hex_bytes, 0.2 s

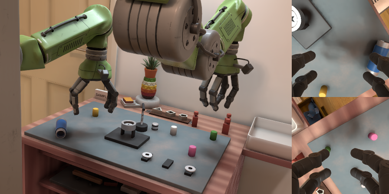R 237 280 873, 0 100 0, -79 0 -62, 33, tips 18 -25 147, 18 25 147, -18 25 147, -18 -25 147. L -124 338 892, 0 100 0, -91 0 -42, 87, tips 18 54 146, 18 -48 147, -18 -48 147, -18 48 147. Base. Camera 429, 3 31 95, 99 -10 0

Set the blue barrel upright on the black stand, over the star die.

800800800800800800BC88008008008008008008008008008008008007A187D81A80080384B7248007B98028008608028008608028007A0802800800800
